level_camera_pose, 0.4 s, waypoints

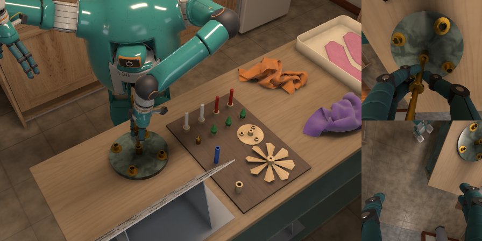R -492 746 900, 0 100 0, 84 0 -55, 126, tips 0 -75 146, 12 74 147, -12 74 147. L -145 994 830, -21 98 6, 25 11 -96, 0, tips 0 9 145, 12 -9 147, -12 -6 146. Base. Camera 1115, 0 74 67, 100 0 0
R377686475500600500584500445126t500500500i500500500m500500500 L464749458479598506525511404000t500500500i500500500m500500500 B500500500

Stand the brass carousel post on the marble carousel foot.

L464752458479597506525511404000t500492496i500509496m500502499
